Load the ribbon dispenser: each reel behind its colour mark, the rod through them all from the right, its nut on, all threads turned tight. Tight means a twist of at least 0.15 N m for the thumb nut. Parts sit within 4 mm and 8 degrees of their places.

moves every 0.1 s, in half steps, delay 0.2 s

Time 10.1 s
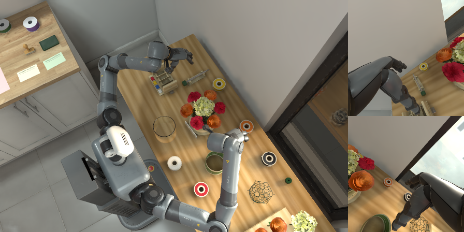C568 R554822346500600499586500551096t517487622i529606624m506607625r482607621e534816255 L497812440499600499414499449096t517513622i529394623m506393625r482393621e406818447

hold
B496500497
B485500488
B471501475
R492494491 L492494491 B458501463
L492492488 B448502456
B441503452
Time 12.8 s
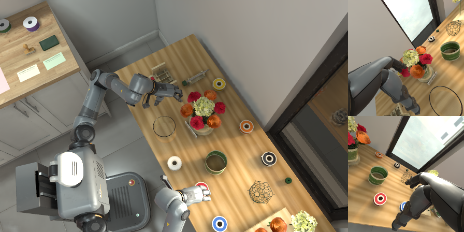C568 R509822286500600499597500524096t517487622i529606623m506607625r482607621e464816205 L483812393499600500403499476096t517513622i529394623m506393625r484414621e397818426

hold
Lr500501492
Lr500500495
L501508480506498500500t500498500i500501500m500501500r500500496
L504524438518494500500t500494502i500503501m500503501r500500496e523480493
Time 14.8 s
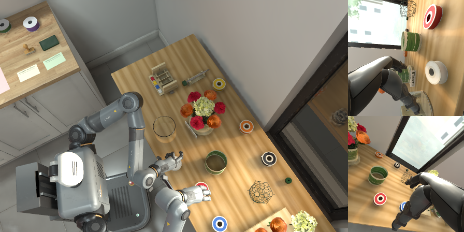C568 R510822286500600499597500524096t517487622i529606623m506607625r482607621e464816205 L482866337500568573401509492096t517512622i529395624m506394625r487460567e442794384

L513534475
hold
L499500501497502500500
hold
hold
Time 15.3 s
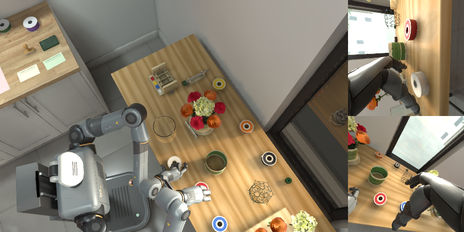C568 R510822286500600499597500524096t517487622i529606623m506607625r482607621e464816205 L486877329500566575400500499096t517512622i529395624m506394625r487460567e447793367

L499500499
hold
hold
L502514511t500495502i500502501m500502500
L507528520i500505501m500505500
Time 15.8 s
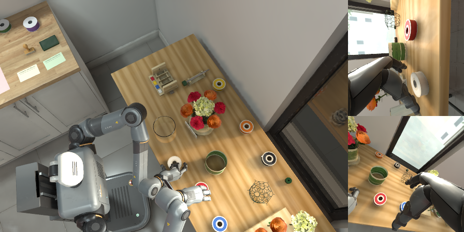C568 R510822286500600499597500524096t517487622i529606623m506607625r482607621e464816205 L486877329500567574400500500096t517512622i529395624m506394625r487460567e447793368

L506536522
L503534519t500497501m500501500r500500499
L501530513t500490502i500505501m500504500r500500498
L499524508t500499500i500501500m500501500r500499500
Lt500493501i500504501m500506500r500499499
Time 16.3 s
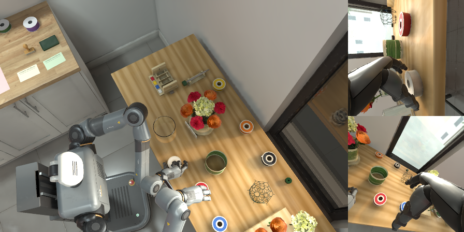C568 R510822286500600499597500524096t517487622i529606623m506607625r482607621e464816205 L487885333500567574400500500090t517506624i528400625m506398625r487460567e448796370

L500504503t500505499i500498499m500499500r500500501
Li500497499m500499500
hold
L500500500
Li500498500
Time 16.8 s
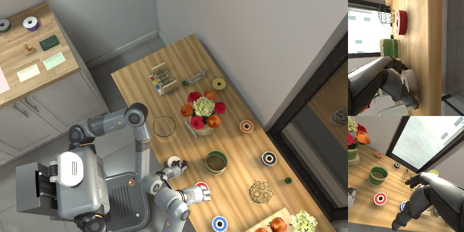C568 R509822286500600499597500524096t517487622i529606623m506607625r482607621e464816205 L487887334500567574400501500089t517506624i528401625m506400625r487460567e449798370

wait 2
Lt500496500i499507500m500505500
Lt500490500i499512500m500511500
Lt500490500i499512500m500512500
Lt500491499i499512500m500512500
Lt500501500i500501500m500501500
Lt500494501i500502501m500502500r500500499
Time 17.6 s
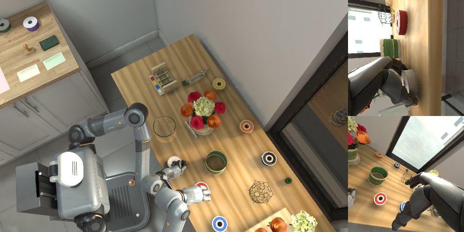C568 R509822286500600499597500524096t517487622i529606623m506607625r482607621e464816205 L487887334500567574400501500072t517498624i528409625m506410625r487460567e449798370

Lt500485501i500505500m500504499r500500497
Lt501478500i499508500m500508499
Lt501480500i499509500m500509499r500500497
Li499511500m500510499r500500497
Lr500500497
Lt501481499r500500497
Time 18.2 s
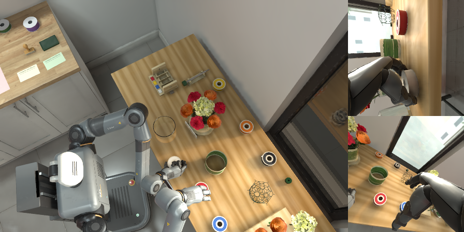C568 R509822286500600499597500524096t517487622i529606623m506607625r482607621e464816205 L487887334500567574400501500069t517497624i527410625m506411625r487460564e449798370

Lr500500497
L500488503
L501468504497498500500r500499498e488474511
L501446510493496498500
L500428518489494499500
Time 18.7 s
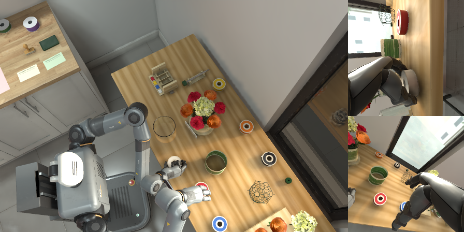C568 R510822286500600499597500524096t517487622i529606623m506607625r482607621e464816205 L487885334500567574400501500069t517497624i527411625m506411625r487460559e448797370

L501418528484490500500r500499499
L503408537480488502500
L503402543477486501500e435454571
L503398546476484500500r500499499e429458568
L504398547474484501500e427468565
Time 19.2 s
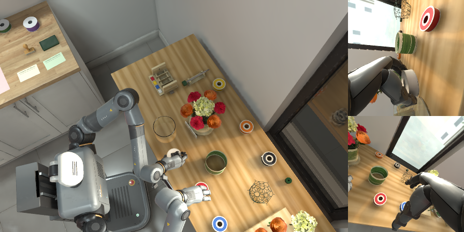C568 R510822286500600500597500524096t517487622i529606623m506607625r482607621e464816205 L488864341494577564400500492069t517497624i527411625m506411625r487458557e439787383

L506396549474484501500e427476559
L504400550473484500500e429484552
L501404552473484500500e432490547
L496414559472488498500e429500550
L489430569470492497500e422510553
